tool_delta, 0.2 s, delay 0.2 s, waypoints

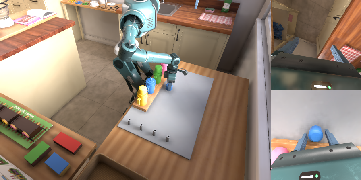R 235 755 864, 0 100 0, -13 0 -99, 60. L 541 450 1603, 0 100 0, 30 0 95, 110. Base. Camera 791, 0 68 74, 100 0 0

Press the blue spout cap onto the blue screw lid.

R500500504500500501476 L500500500 B500500500
